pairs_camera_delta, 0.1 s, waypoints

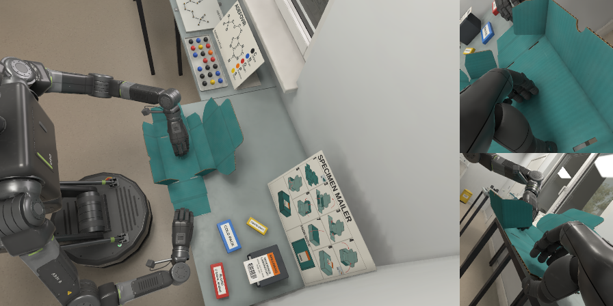R -197 253 1183, -7 -35 93, 7 -93 -35, 32, tips 15 23 124, 21 70 126, 4 70 125, -12 71 122, -27 73 109. L -235 -34 1301, -9 42 90, -30 -88 38, 76, tips 15 0 124, 21 -91 125, 4 -91 125, -13 -93 122, -27 -91 108. Base. Camera 1200, 10 -42 -90

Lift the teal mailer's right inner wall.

R: position x=+8 y=-30 z=-34 rotation rx=-2.8 ry=+0.1 rz=-0.5 grip=-1 thumb thumb_x=+0 thumb_y=+0 thumb_z=+0 index index_x=+0 index_y=+0 index_z=+0 little little_x=+0 little_y=+1 little_z=+0 | L: position x=-5 y=+4 z=+12 rotation rx=+0.3 ry=-0.7 rz=+0.4 grip=-1 thumb thumb_x=+1 thumb_y=-3 thumb_z=+1 index index_x=+1 index_y=+0 index_z=+0 middle middle_x=+0 middle_y=-2 middle_z=+1 ring ring_x=+0 ring_y=+0 ring_z=+0 little little_x=-1 little_y=-2 little_z=-1 | base forward=+1 left=+0 turn_left=+0.0
